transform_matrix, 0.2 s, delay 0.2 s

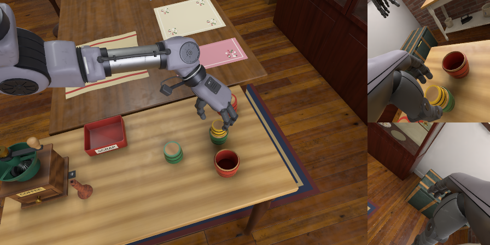R 623 -10 217, 0 0 -100, 100 0 0, 96, tips 15 -12 123, 26 105 124, 5 106 125, -16 106 122, -40 102 103. L 336 312 105, 1 -2 -100, -64 77 -2, 55, tips 15 -11 124, 24 -82 125, 5 -82 125, -11 -40 66, -27 -38 59. Base. Camera 172 -55 664, 12 57 -81, 93 -34 -11
right matrix: 0.000 1.000 0.000 0.623 1.000 0.000 0.001 -0.010 0.001 0.000 -1.000 0.217; gripper: 0.096; thumb: 0.015 -0.012 0.123; index: 0.026 0.105 0.124; middle: 0.005 0.106 0.125; ring: -0.016 0.106 0.122; little: -0.040 0.102 0.103
left matrix: -0.766 -0.643 0.009 0.336 -0.643 0.766 -0.018 0.312 0.005 -0.020 -1.000 0.105; gripper: 0.055; thumb: 0.015 -0.011 0.124; index: 0.024 -0.082 0.125; middle: 0.005 -0.082 0.125; ring: -0.011 -0.040 0.066; little: -0.027 -0.038 0.059
base: 0.000 0.000 0.000

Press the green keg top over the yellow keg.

right matrix: 0.000 1.000 0.000 0.623 1.000 0.000 0.000 -0.010 0.000 0.000 -1.000 0.216
left matrix: -0.766 -0.643 0.000 0.245 -0.643 0.766 -0.012 0.308 0.008 -0.009 -1.000 0.102; gripper: 0.068; thumb: 0.015 -0.005 0.124; index: 0.025 -0.088 0.125; middle: 0.005 -0.089 0.125; ring: -0.012 -0.040 0.066
